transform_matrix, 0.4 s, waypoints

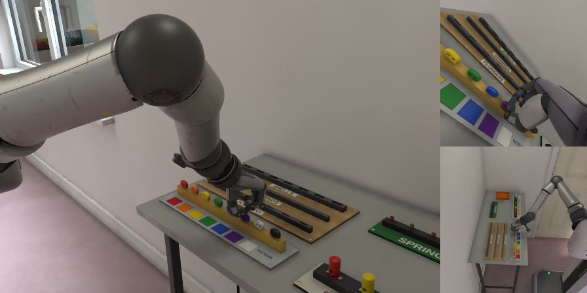R 469 -200 821, 1 0 -100, 100 -4 1, 0, tips 14 34 90, 17 42 91, 6 37 57, -9 35 50. Base. Camera 8 -771 1265, 54 75 -38, 80 -60 -5
matrix: 0.035 0.999 0.012 0.469 0.999 -0.035 0.002 -0.200 0.003 0.012 -1.000 0.821; gripper: 0.000; thumb: 0.014 0.034 0.090; index: 0.017 0.042 0.091; middle: 0.006 0.037 0.057; ring: -0.009 0.035 0.050
base: 0.000 0.000 0.000

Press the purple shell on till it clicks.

matrix: 0.037 0.999 0.006 0.468 0.999 -0.037 0.002 -0.192 0.002 0.006 -1.000 0.827; thumb: 0.015 0.036 0.090; index: 0.017 0.040 0.090; middle: 0.005 0.037 0.058
